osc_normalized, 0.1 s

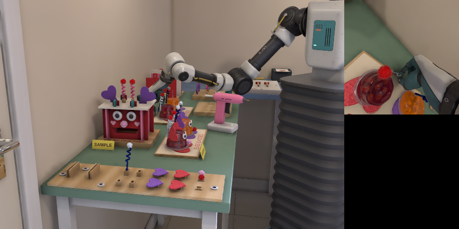R 496 -488 29, -22 -3 -98, 66 -74 -12, 0, tips 13 40 122, 16 55 124, 7 44 64, -9 41 57, -21 40 52. Base. Camera 1346 811 434, -56 -78 -27, -81 58 0

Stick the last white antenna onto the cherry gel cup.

[0.054, -0.046, -0.002, 0.030, 0.060, 0.000, 1.00, -0.006, -0.013, 0.007, -0.006, 0.012, 0.007, 0.000, 0.000, 0.000, 0.000, 0.000, 0.000, 0.000, 0.000, 0.000, 0.000, 0.000, 0.000]
